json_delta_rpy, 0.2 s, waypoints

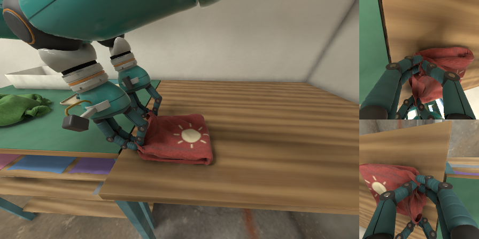R 391 137 40, 2 -30 -95, -6 95 -30, 0, tips 0 -11 145, 12 1 145, -12 2 147. L 520 135 41, 1 -30 -95, 5 -95 30, 0, tips 0 11 144, 12 -1 146, -12 -3 146. Base. Head 6 36. Camera 196 8 255, 81 8 -58, 10 -100 0

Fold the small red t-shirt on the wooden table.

{"right": {"position": {"x": -0.2, "y": 0.7, "z": 10.1}, "rotation": {"roll": 1.4, "pitch": 0.6, "yaw": 0.0}, "thumb": {"thumb_x": 0.0, "thumb_y": 25.7, "thumb_z": -15.4}, "index": {"index_x": 0.0, "index_y": -17.9, "index_z": -10.6}, "middle": {"middle_x": 0.0, "middle_y": -22.1, "middle_z": -13.2}}, "left": {"position": {"x": -0.2, "y": 0.2, "z": 9.8}, "rotation": {"roll": 1.8, "pitch": 0.2, "yaw": 0.0}, "thumb": {"thumb_x": 0.0, "thumb_y": -25.3, "thumb_z": -14.3}, "index": {"index_x": 0.0, "index_y": 19.5, "index_z": -11.6}, "middle": {"middle_x": 0.0, "middle_y": 20.5, "middle_z": -11.6}}, "base": {"forward": -0.1, "left": 0.1, "turn_left": 0.0}}
